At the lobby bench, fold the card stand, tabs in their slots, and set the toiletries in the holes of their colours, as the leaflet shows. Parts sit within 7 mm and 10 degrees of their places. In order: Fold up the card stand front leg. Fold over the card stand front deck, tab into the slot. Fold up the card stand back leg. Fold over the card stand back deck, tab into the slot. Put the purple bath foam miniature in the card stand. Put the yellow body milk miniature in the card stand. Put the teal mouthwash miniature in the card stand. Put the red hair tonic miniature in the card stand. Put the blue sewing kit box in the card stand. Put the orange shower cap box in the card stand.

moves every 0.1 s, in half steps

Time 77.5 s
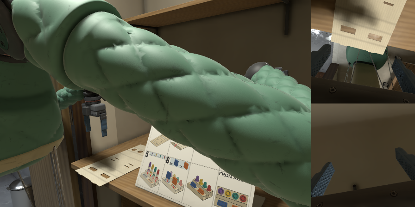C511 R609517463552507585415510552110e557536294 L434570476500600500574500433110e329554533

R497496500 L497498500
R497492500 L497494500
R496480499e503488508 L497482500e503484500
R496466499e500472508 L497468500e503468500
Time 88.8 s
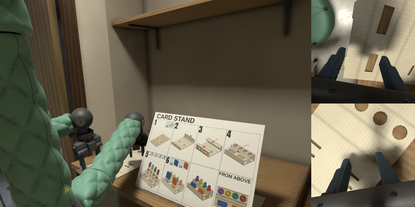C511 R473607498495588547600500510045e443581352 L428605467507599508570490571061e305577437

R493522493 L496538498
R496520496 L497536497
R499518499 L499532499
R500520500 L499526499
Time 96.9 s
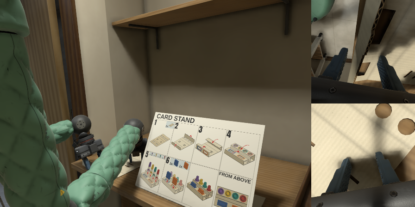C511 R473613498496588548600500509045e442581351 L432613473530594482570492571054e302577432

L512492510
L512478510499500501500
L511472509497500503500
L514468512e522502526
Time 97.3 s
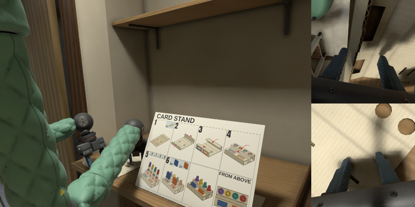C511 R473613498496588548600500509045e442581351 L434610475529594481570493571055e306578434

L516470515
L512480510
hold
L504498502
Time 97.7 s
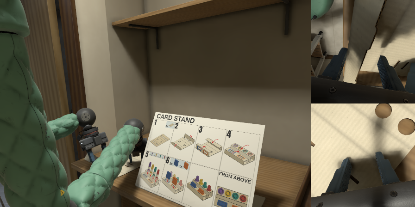C511 R473613498496588548600500509045e442581351 L436606477529594480570494571055e308578437

hold
hold
hold
L512494510503500497500
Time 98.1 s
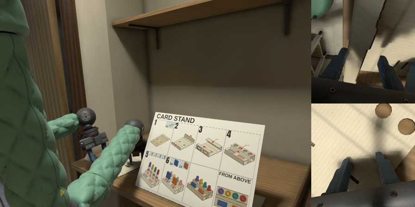C511 R473613498496588548600500509045e442581351 L436606477529594480570494571055e308578438

L523490519504502496500
L526494522507502493500
L525502521510500491500
L521506516512500489500
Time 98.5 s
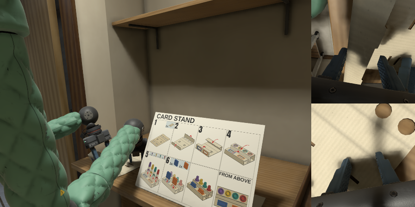C511 R473613498496588548600500509045e442581351 L440605481531593482571490570055e311578440

L516504515512500489500
L512498510509500492500
L511490509
L515486513499500499500
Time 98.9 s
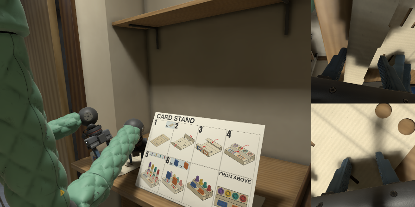C511 R473613498496588548600500509045e442581351 L443605483536592488570482569056e311578440

L518486516494500503500
L520492519493500507500
L523494519493500507500
L522498521493500507500
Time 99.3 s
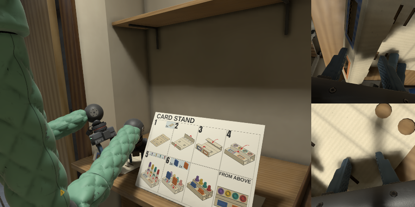C511 R473613498496588548600500509045e442581351 L446603487532593482571490570056e318579444

L522500521491500508500
L520504519491498508500
L519504518491498508500
L518506516494500505500
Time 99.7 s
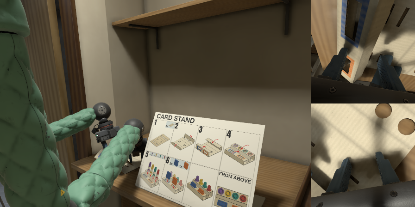C511 R473613498496588548600500509045e442581351 L450603490525593475571500571055e326578449

L519504515497500503500
L515504513497500503500
L512504510
L508504506
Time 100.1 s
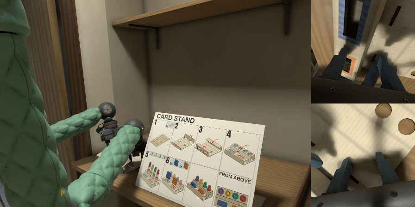C511 R473613498496588548600500509045e441581351 L453604493523593472571504570055e331578452

hold
hold
hold
hold
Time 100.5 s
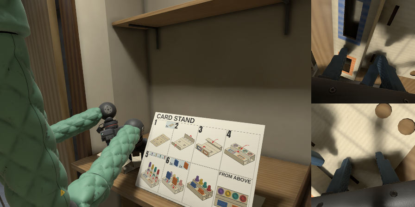C511 R473613498496588548600500509045e441581351 L453604493523593472571504570055e331578452

L504504502
L506504503
L504504502
L503506500
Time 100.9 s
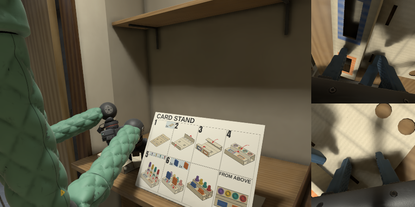C511 R473613498496588548600500509045e442581351 L453604494523593472571504570055e332578452

L503508500
L503510500
hold
L501508499
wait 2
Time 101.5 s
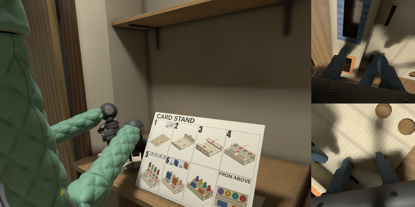C511 R473613498496587548600500509045e442581351 L454605494523593472571504570055e332578452

R478528496 L482502501e479500503
R458526495 L462498500
R442524496 L449500498
R435524497 L446502498
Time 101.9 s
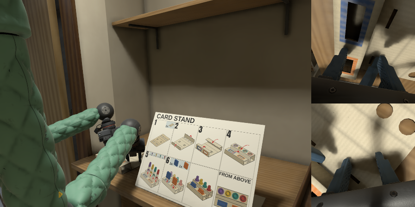C511 R468613497496588548600499509044e439581350 L448605494523593472571504571054e326578452

R435522497 L446502501
R436520499e462500503 L448500499
R445520499 L452498501
R455514501 L462496500501502501500
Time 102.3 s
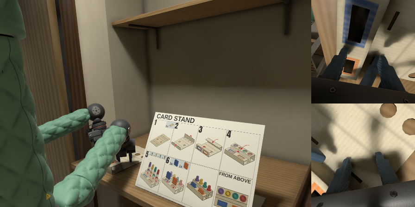C511 R457613497496588548600500509044e432581350 L438605494523593472571503571054e317577450

R483494505 L477482499504508502500
R516472512 L490468498508516500500
R552458533 L493464501513522499500
R570464550500504500503 L490468501516528499500
